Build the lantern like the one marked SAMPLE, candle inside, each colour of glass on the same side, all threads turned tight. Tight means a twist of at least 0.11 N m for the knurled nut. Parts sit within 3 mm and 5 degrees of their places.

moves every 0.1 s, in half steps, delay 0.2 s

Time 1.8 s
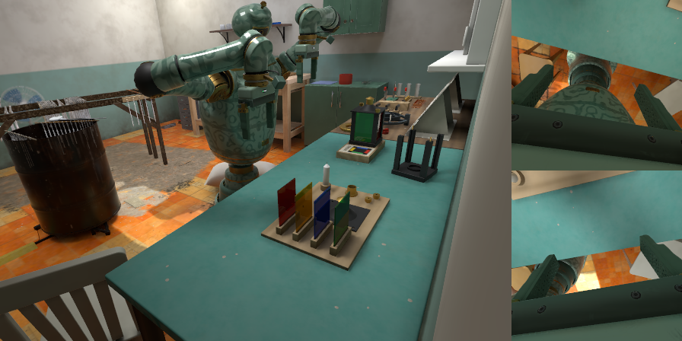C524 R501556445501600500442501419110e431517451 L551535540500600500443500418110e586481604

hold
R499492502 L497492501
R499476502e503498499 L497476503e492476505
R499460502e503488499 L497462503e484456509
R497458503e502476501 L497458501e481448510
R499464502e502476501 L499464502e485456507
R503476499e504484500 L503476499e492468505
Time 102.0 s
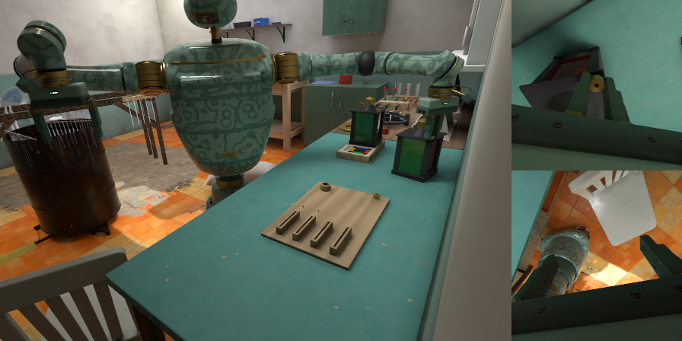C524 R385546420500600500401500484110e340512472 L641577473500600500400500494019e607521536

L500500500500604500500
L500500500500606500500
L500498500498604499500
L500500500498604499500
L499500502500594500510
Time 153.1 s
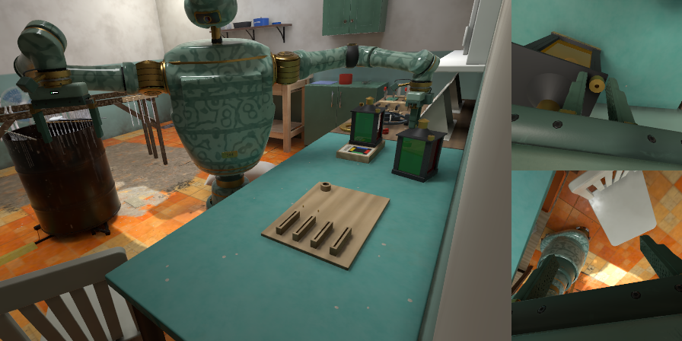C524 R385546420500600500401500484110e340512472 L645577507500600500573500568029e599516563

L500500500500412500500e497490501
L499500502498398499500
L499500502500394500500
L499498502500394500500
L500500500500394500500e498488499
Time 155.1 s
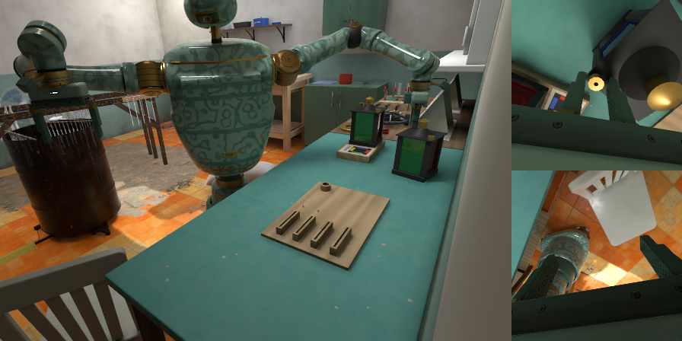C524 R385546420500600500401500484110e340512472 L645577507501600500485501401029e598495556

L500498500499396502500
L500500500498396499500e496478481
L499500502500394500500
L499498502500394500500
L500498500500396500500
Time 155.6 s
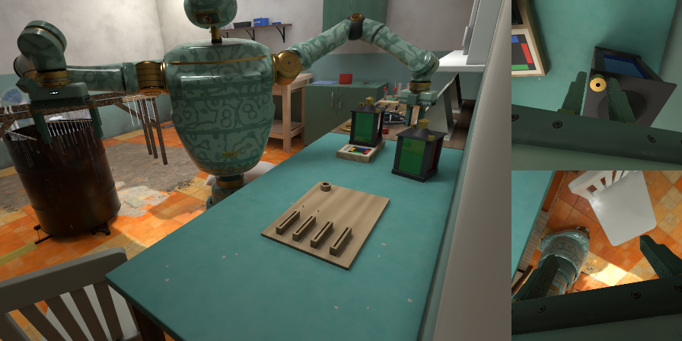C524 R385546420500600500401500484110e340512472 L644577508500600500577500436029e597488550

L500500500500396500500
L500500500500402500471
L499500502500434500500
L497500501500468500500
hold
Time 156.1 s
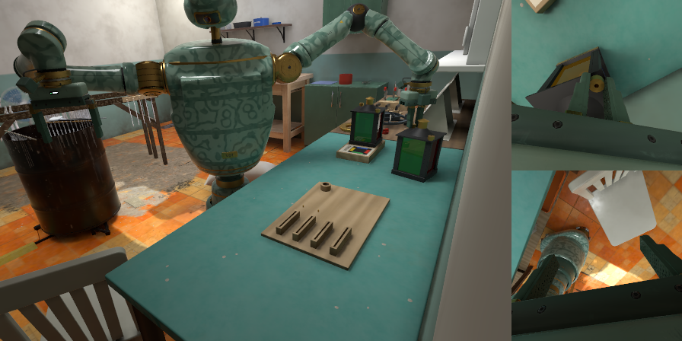C524 R385546420500600500401500484110e340512472 L645577507500600500598500519019e595482541

L499500502500498500500
hold
hold
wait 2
L500500500500546500500
L500500500500592500500
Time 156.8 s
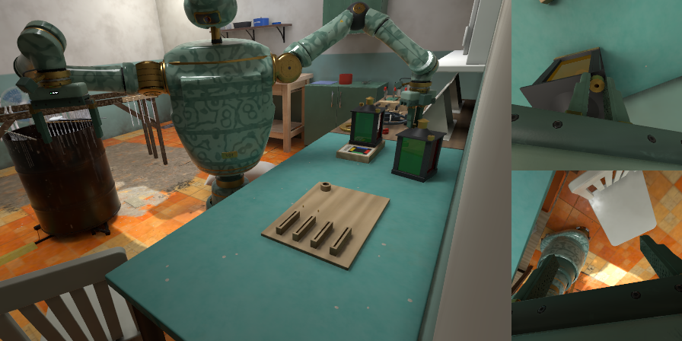C524 R385546420500600500401500484110e340512472 L645577507500600500597500524019e595481541

L500500500498606499500
L500498500498608499500
L500498500500608500500
L500498500500606500500
L500498500500606500500
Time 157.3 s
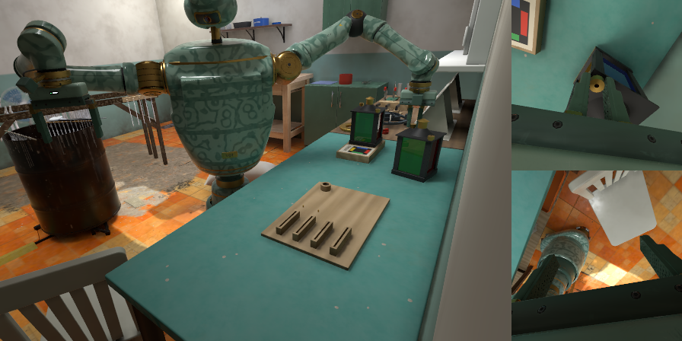C524 R385546420500600500401500484110e340512472 L645577508500600500575500433019e597488550

L500498500500606500500
L500498500500606500500
L500498500500606500500
L500498500500608500500e503530520
L500498500500606500500
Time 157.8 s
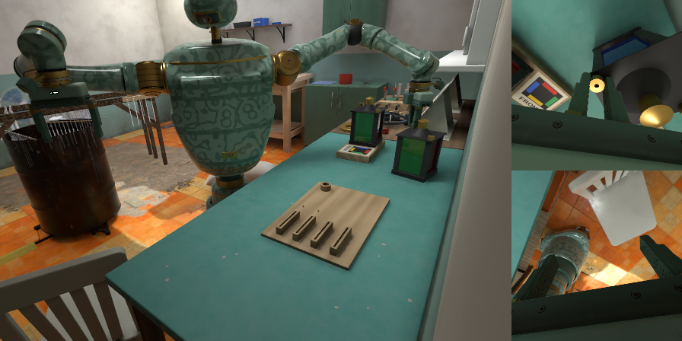C524 R385546420500600500401500484110e340512472 L644578508501600500482500402019e598496556

L500498500500606500500
L501498498500606500500
L501498498500606500500
L498498499500606500500e502524511
L498496499500606500500
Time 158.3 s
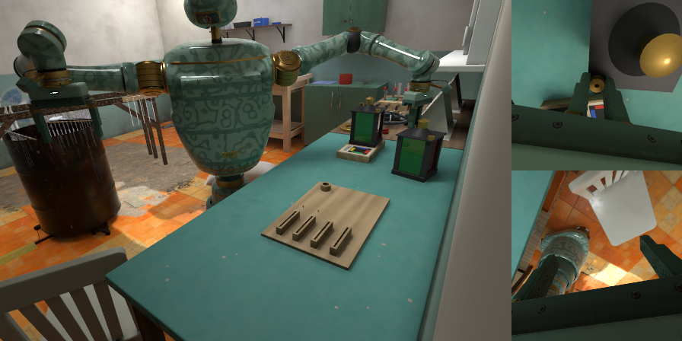C524 R385546420500600500401500484110e340512472 L645578508500600500406500465019e598502559

L498496499500608500500
L498496499500606500500
L498496499500606500500e498522510
L498496499500608500500
L499496497500606500500
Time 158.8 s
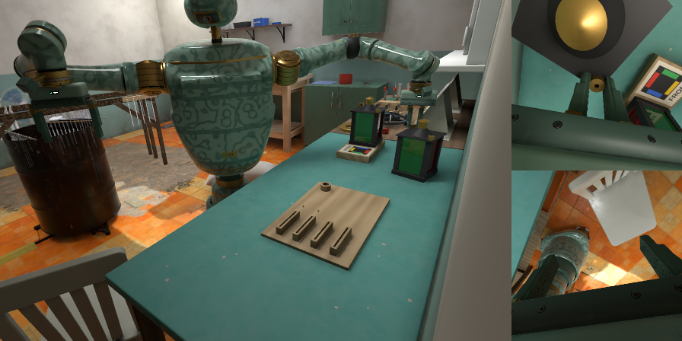C524 R385546420500600500401500484110e340512472 L645578508500600500422500562019e599508562

L498496499500606500500
L498496499500606500500e500520506
L500496500500608500500
L501496498500606500500
L498496499500606500500
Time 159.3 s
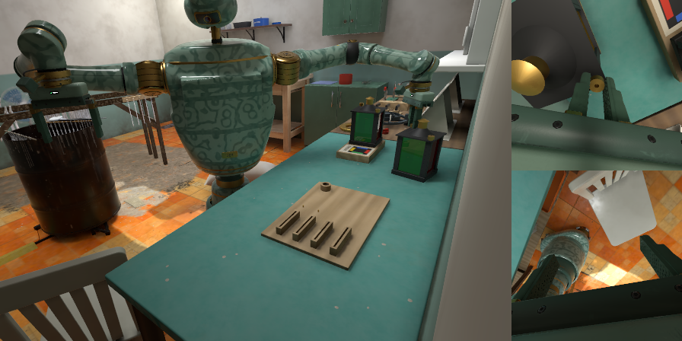C524 R385546420500600500401500484110e340512472 L645578508500600500513499599019e599513563

L498496499500598500510e498516506
L498496499500554500500
L500498500500502500500
L499500502500448500500
L499500502500410500500
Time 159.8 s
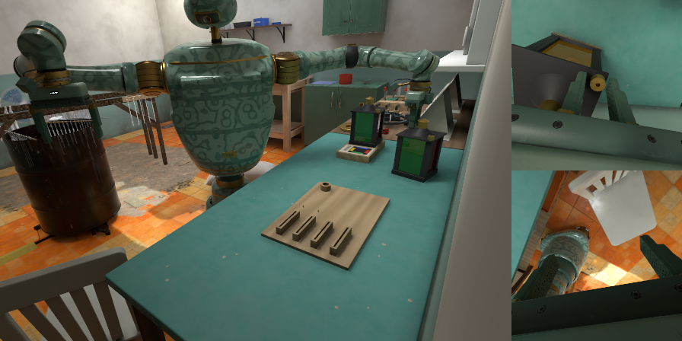C524 R385546420500600500401500484110e340512472 L645577507501600500568500573029e599516563

L500500500500398500500e501490496
L500500500500396500500
L499500502498394499500
L499500502498394499500
L500498500499394502500
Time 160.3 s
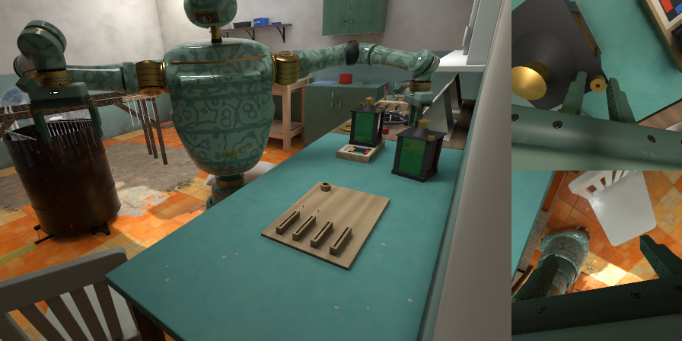C524 R385546420500600500401500484110e340512472 L645578507501600500481500598029e599512563

L500498500499394502500e500486496
L500500500500396500500
L499500502500396500500
L499498502500396500500
L499498502500396500500e498484495
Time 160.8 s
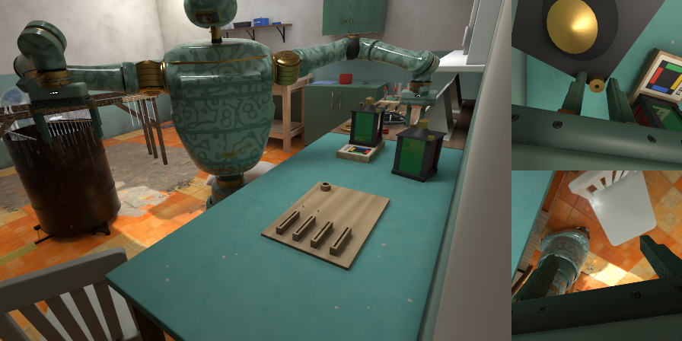C524 R385546420500600500401500484110e340512472 L645578508501600500406501535029e599506561

L500500500499394502500
L498500499497396501500
L499500502500396500500
L499498502500396500500e499482491
L500500500500394500500
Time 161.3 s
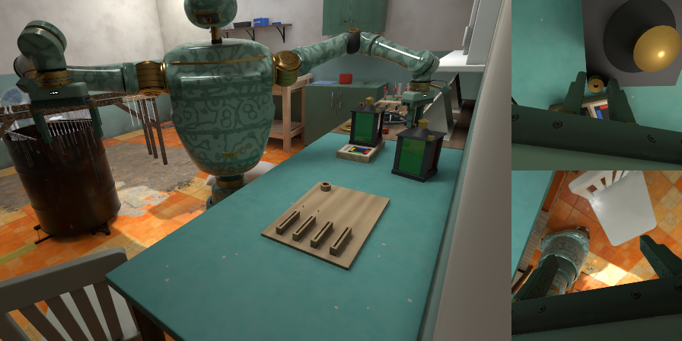C524 R385546420500600500401500484110e340512472 L644578508500600500420500439029e598501559

L500500500500394500500
L500500500500396500500
L500498500498396499500
L499498502498396499500
L499500502499396502500e498478484
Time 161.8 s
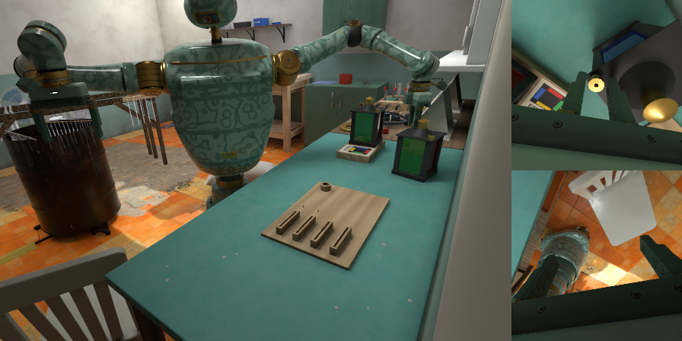C524 R385546420500600500401500484110e340512472 L645578507501600500510500401029e597494554

L500500500499396502500
L500500500500394500500
L499498502500394500500
L499498502500394500500
L499500502500396500500
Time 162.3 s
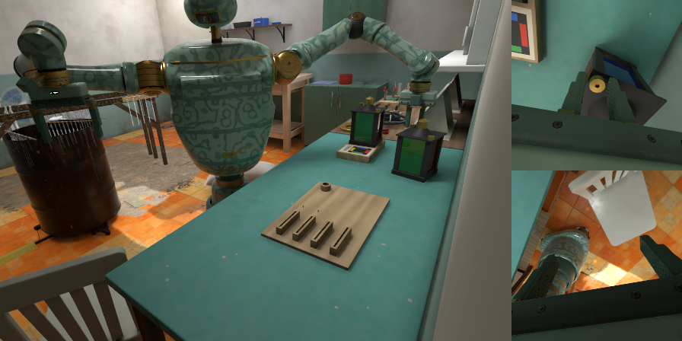C524 R385546420500600500401500484110e340512472 L645578508500600500590500456029e597487548

L500500500500402500471
L500498500500434500500
L500498500500470500500
L500498500498490499500
hold
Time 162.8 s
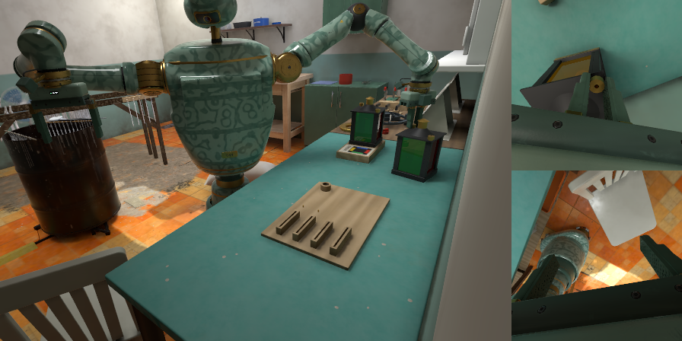C524 R385546420500600500401500484110e340512472 L644578508500600500597500526019e595482541

L500498500500500500500
hold
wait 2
L500498500500546500500
L500498500501592498500
L500498500500608500500
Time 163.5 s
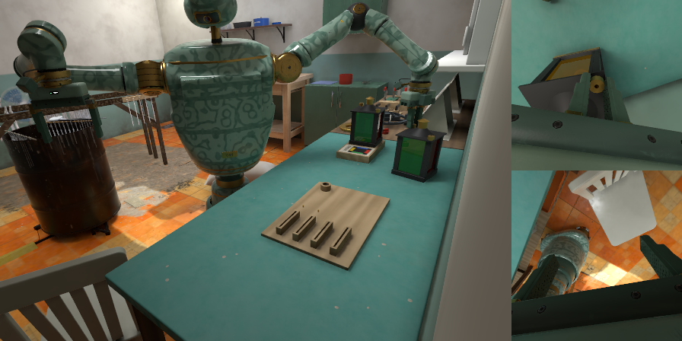C524 R385546420500600500401500484110e340512472 L645578508500600500599500514019e596483543

L500498500500608500500
L498498499498608499500
L498498499498608499500
L498498499500606500500
L498496499500606500500
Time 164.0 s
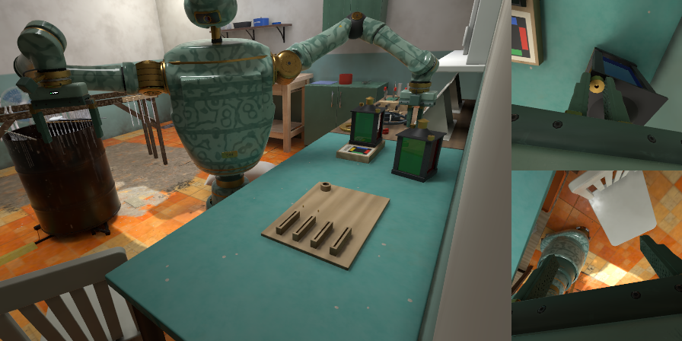C524 R385546420500600500401500484110e340512472 L645578508501600500562500421019e597490552

L498496499500608500500e504534523
L500496500500608500500
L500496500500606500500
L500496500500606500500
L500496500500606500500
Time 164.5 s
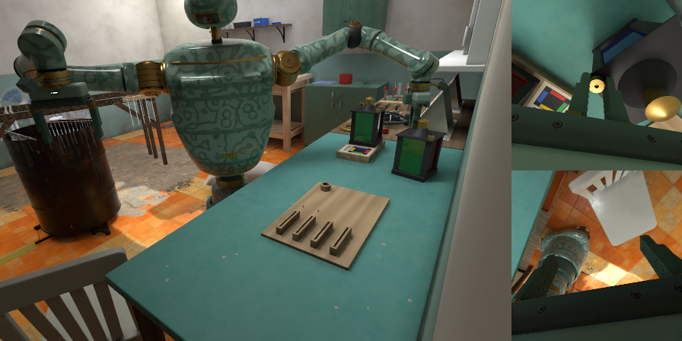C524 R385546420500600500401500484110e340513472 L645578508500600500464500407019e598498557

L498496499500608500500
L498496499500608500500
L498496499500606500500e502526511
L500496500500608500500
L500496500500608500500
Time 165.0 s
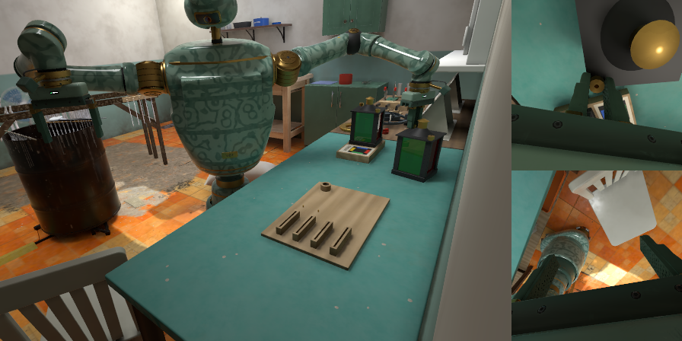C524 R385546420500600500401500484110e340512472 L645578508500600500401500483019e598504560

L498496499500608500500
L498496499500608500500
L498496499500606500500e498522510
L498496499500606500500
L500494500498608499500
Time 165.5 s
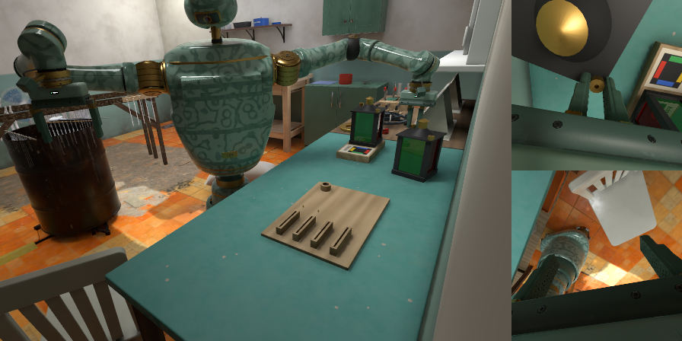C524 R385546420500600500401500484110e340512472 L645578508500600500435500576019e599510562

L500494500498608499500
L498494499501606498500
L498494499501606498500e500520504
L498496499500606500500
L500496500500598500510
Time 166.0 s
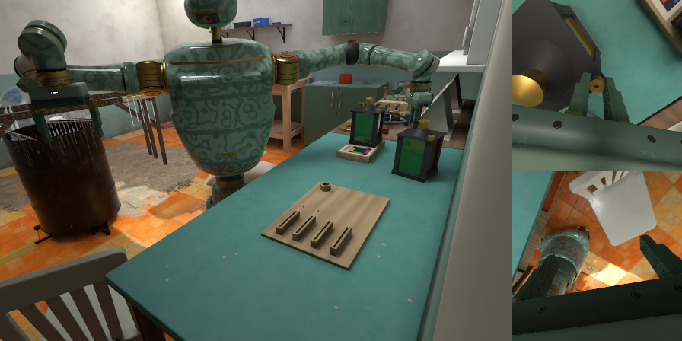C524 R385546420500600500401500484110e340512472 L645578508501600501533499594019e599514563

L498496499500554500500
L498498499500502500500
L499500502498450499500
L501500503498412499500e500494500
L499500502499396502500
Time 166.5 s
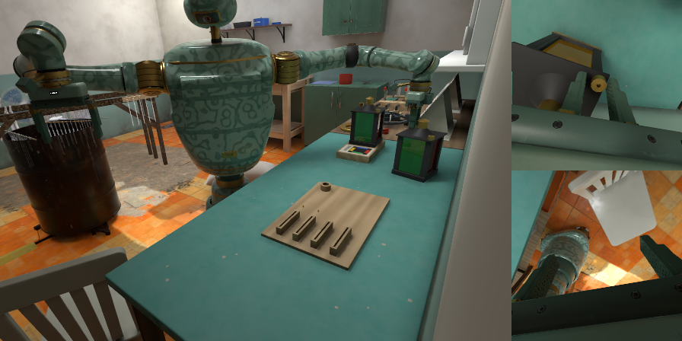C524 R385546420500600500401500484110e340512472 L644578508501600500550500587029e599515563

L500500500499394502500
L500498500500394500500
L499498502500394500500
L499500502500394500500e499486497
L500500500500394500500
